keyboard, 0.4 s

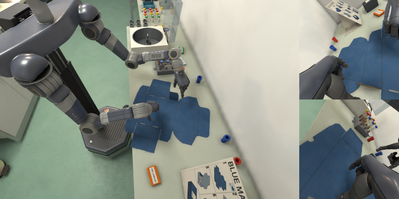R 11 795 444, 20 98 -6, 29 0 96, 49, tips 15 3 126, 15 89 127, 6 45 63, -10 43 56, -22 42 51. L 183 739 577, 3 100 -6, -39 7 92, 58, tips 15 2 124, 15 -98 125, 6 -43 74, -10 -41 66, -22 -39 60. Base. Camera 838, 0 82 57, 100 0 0

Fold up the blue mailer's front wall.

R> a25 r19 s3 z12 thumb 0 -4 -1 index 0 5 -1 middle 0 -1 6 ring 0 -2 5 little 0 -2 5 L> a1 s1 z3 thumb 0 1 0
